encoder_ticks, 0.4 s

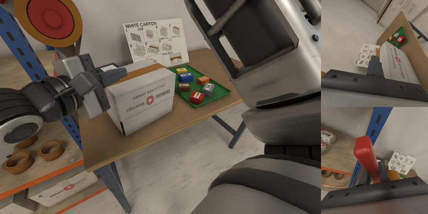R joints 130 2 -94 80 -118 98 47, 536 1 444, 87 -30 -40, 0 -80 60, 22. L joints 59 15 -60 116 42 -40 132, 406 -164 270, 34 -93 -12, -33 0 -95, 0. Torso joints 326. Base. Head -38 41. Camera 107 -52 427, 59 -46 -66, -62 -79 0
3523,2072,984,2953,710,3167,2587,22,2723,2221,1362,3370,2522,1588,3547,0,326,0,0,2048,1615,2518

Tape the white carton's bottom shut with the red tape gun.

3525,2068,983,2952,710,3171,2584,0,2723,2221,1361,3370,2522,1589,3547,0,326,0,0,2095,1617,2518
